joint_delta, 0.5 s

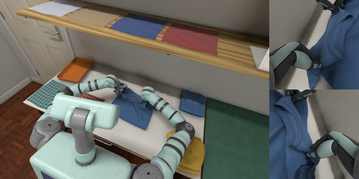R joints 87 42 -64 90 74 -80 60, 638 -56 847, 9 -15 -98, 87 49 0, 0, tips 14 30 106, 18 43 106, 4 43 106. L joints 75 48 -50 94 76 -83 54, 636 124 841, 3 7 -100, -90 44 0, 0, tips 14 -30 106, 18 -42 105, 3 -39 104. Torso joints 146. Base. Camera 7 -189 1641, 64 22 -74, 38 -92 5

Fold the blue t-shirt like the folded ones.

R456509526462509568494500t505545471i496472483m500486491 L486474501466481527524500t506457473i496526484m501512493 B500500500
